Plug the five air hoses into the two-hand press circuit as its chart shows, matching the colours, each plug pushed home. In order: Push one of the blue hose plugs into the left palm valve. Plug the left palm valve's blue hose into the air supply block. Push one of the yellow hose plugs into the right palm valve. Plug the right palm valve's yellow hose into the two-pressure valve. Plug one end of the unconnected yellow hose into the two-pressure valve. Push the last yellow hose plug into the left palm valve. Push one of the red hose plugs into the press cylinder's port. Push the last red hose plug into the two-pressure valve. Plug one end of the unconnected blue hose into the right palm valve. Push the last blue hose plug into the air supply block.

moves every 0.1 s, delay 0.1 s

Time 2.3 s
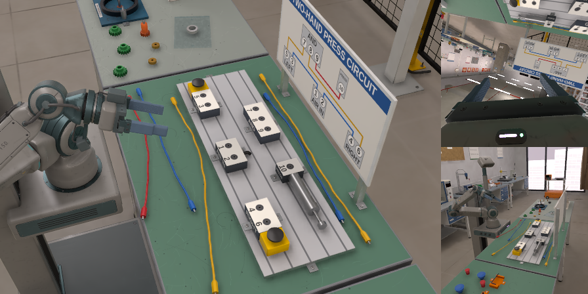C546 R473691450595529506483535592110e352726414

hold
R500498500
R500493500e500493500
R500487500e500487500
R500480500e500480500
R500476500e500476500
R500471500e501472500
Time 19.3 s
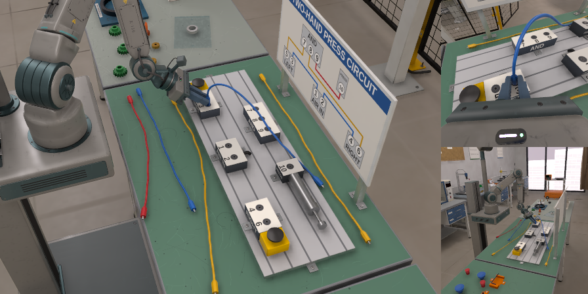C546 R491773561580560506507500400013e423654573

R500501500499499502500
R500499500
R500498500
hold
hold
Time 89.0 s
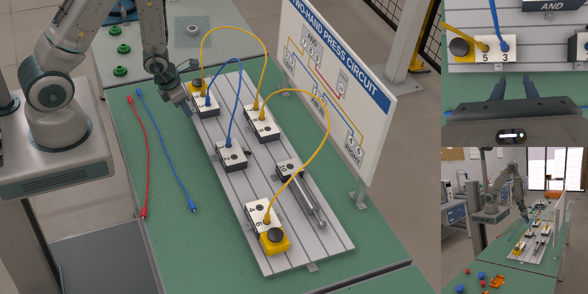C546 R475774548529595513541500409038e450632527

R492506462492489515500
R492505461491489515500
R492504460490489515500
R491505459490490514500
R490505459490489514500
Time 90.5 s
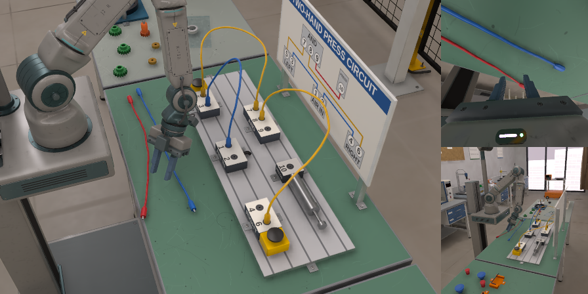C546 R458778482472584453586500450038e460646537

R484499458486487507500
R484500460486487506500
R486501466487488505500
R488501473488490504500
R493502483491493502500
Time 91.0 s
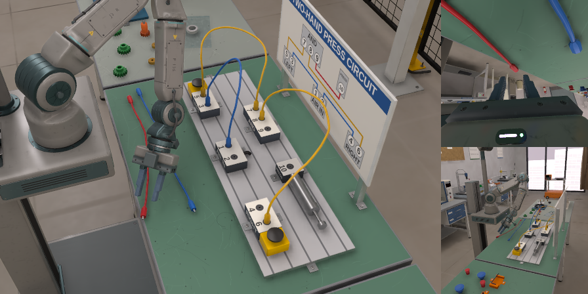C546 R451778464476568430595501468038e461665554

R495502490494495501500
R498502495
hold
hold
hold
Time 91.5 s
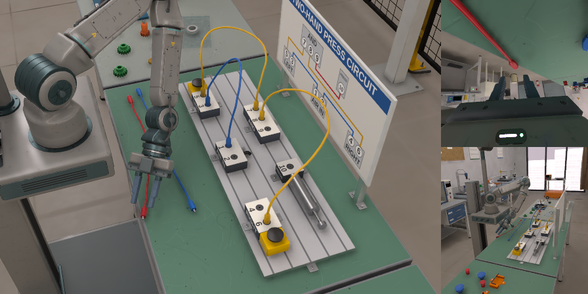C546 R450779461479564426596500473038e460672560

hold
R500504500
R500509499
R501516499499500501500
R501519499
R501516500
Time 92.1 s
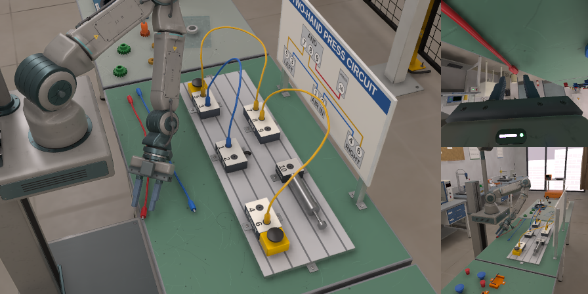C546 R450784460479563425596500473038e462679560

R500510500
R500505500
hold
hold
R500500500500500500462
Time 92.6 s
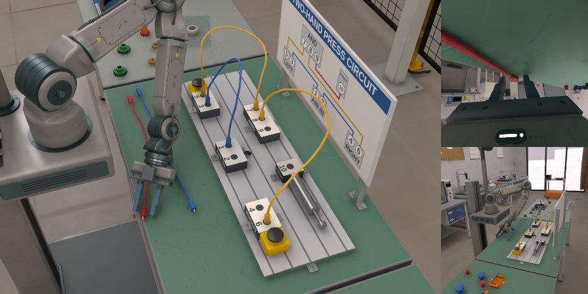C546 R450787460478563425596500473038e463682560

hold
hold
hold
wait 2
R501497500
R502493500501500499500
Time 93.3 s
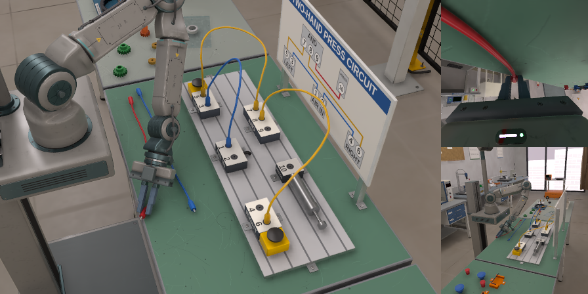C546 R450787460478563425596500473014e463681560

R505485502503502499500
R510479504506504498500
R518474507510507497500
R524472509513508495500
R530473511515510494500
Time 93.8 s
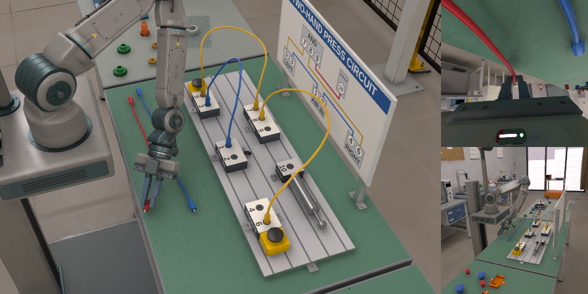C546 R456778463476571434594500466014e463657546

R533475512515510493500
R535478512515510493500
R536480513515510492500
R538482514515510492500
R539483514515510491500e488478459
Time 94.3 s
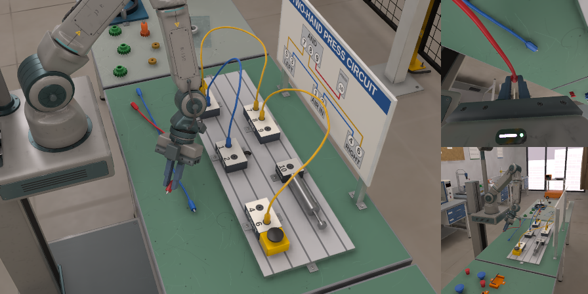C546 R472766469477588458587500451014e457634517

R540485514515510490500e490484465
R540487514515511489500
R540489514514511489500
R540491514513510489500
R541492515513510489500
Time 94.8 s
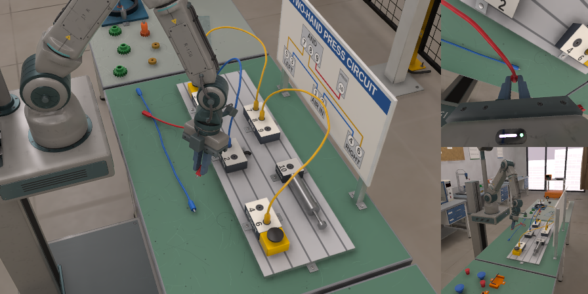C546 R492759476488598485576500435014e453628502

R541494514513510488500
R542496514512511487500
R542498514512511487500
R542500514511510486500
R542501513511510486500
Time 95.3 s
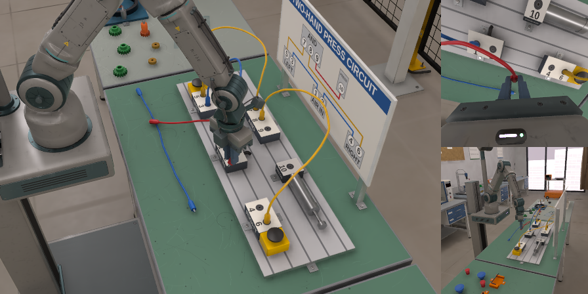C546 R513757483508600506563500423014e455630492

R542503513510510485500
R542506514510510485500
R541509513509510485500
R540511512509510485500
R538514512508510485500
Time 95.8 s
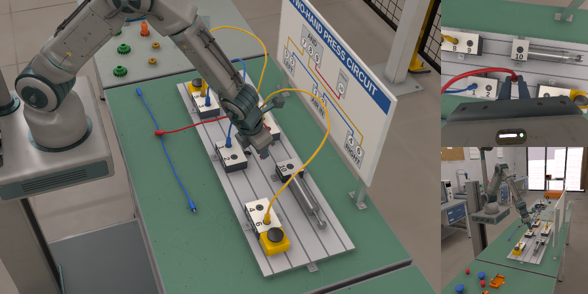C546 R534760490534592519549500413014e460637478

R535516511507510485500
R529517509506509487500
R523515506505507489500
R515511504503504492500
R508508503502503494500
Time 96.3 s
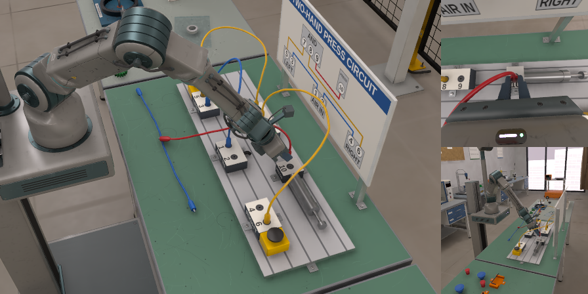C546 R549767494556580521535500406014e465653456

hold
hold
hold
hold
hold
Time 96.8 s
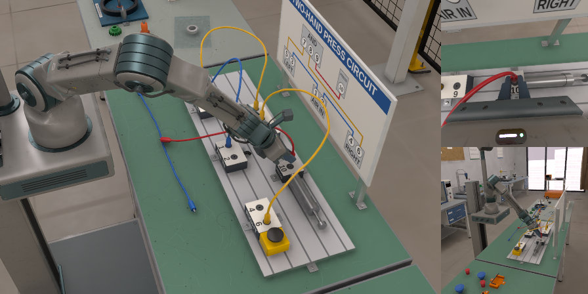C546 R550769495559578521534500406014e465656452

R498502500
R497505500499500500500
R498507500
R500507500
R500508500
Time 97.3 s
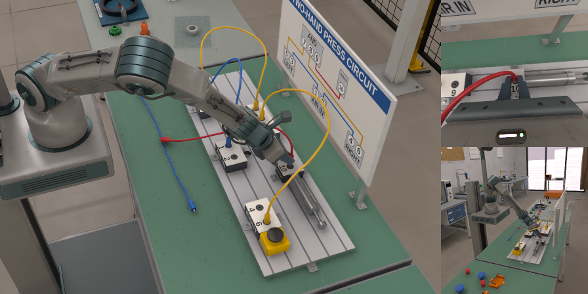C546 R550771495559578521534499406014e465658451

R500508500e502509495
R501507501e502508496
R501505501e503506499
R499506500500500501500e502504499
R497506499
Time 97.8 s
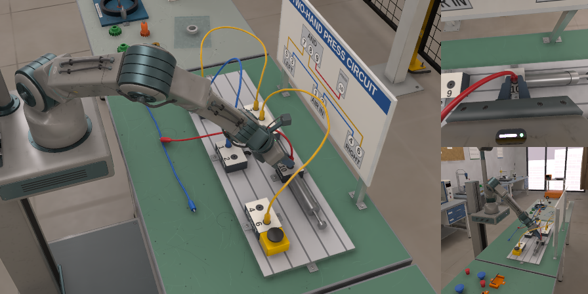C546 R550773495560577520533499406014e466661450

R497507499
R499509498500500502500
R499514499500500503500
R498518500499500504500
R498518500
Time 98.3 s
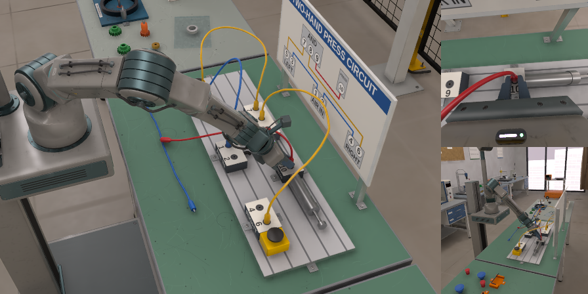C546 R550775495560577521534500406014e467663448

hold
hold
R498510500499500503500
R499505500500500502500
R499502500
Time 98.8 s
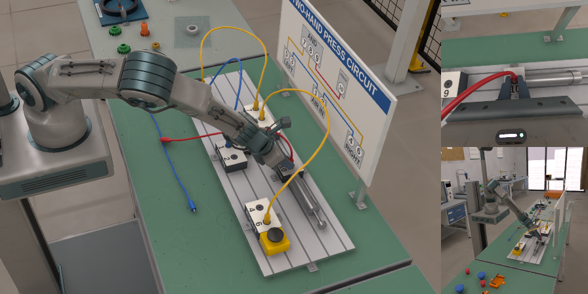C546 R550775495560577521534500406014e467663448

R499499500
R499498500
hold
hold
R499499500500500500518
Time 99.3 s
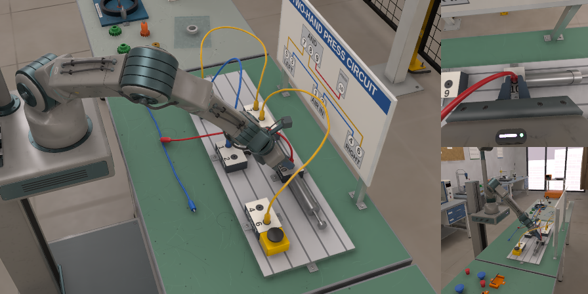C546 R550775495559578521534500406014e467662450

hold
R497498499
R494496498
R485492497499501502500
R476489496498503505500
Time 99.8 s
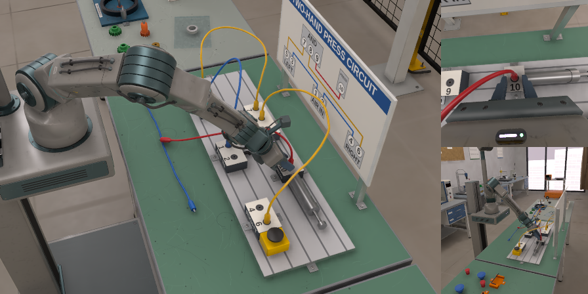C546 R547773494558579520533500406032e465659449

R466487497497504509500
R460488498497506512500
R457491500496507514500
R458494503496508515500
R461496505497508515500
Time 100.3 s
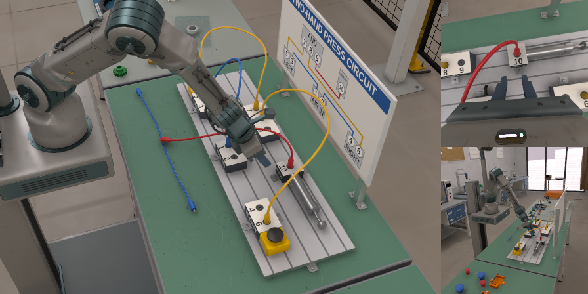C546 R528768493543590511524500403032e460639471

R465496506498507514500
R467497505498507513500
R464498507498507514500
R457500510498508516500e490496567
R452501513498509519500e489500560
